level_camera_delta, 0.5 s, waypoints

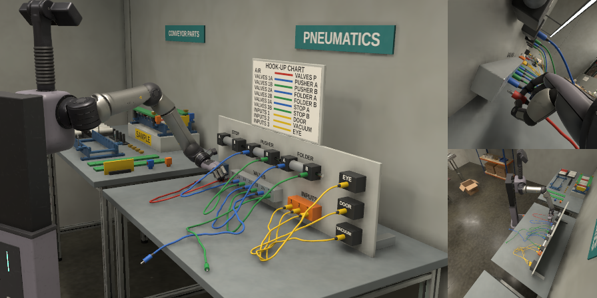R 11 586 1941, 51 84 -18, 39 -41 -83, 3, tips 14 27 91, 15 47 92, 5 38 52, -8 36 46. Base. Camera 1488, 0 23 97, 100 -1 0

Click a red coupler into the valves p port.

R512500507500499500497t502513494i503488493m500500500r500500500 B500500500
